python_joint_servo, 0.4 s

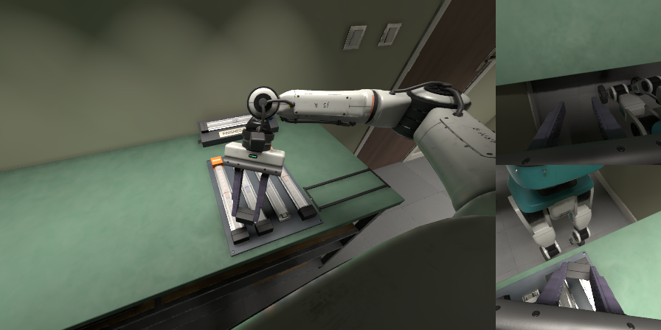R joints 84 47 -88 107 -65 84 -82, 344 -118 102, -38 32 -87, 63 78 1, 43. L joints 108 101 -92 134 98 -103 29, 265 401 153, 0 0 -100, -9 -100 0, 53. Torso joints 388. Base. Head -24 46. Camera 143 -33 498, 63 -29 -72, -41 -91 0
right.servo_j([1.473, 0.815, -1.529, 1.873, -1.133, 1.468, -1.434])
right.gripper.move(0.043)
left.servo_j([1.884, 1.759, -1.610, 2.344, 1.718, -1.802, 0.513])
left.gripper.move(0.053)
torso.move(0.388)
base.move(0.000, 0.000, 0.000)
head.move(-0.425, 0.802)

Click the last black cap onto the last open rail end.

right.servo_j([1.433, 0.931, -1.540, 1.917, -1.194, 1.733, -1.957])
right.gripper.move(0.033)
head.move(-0.424, 0.802)
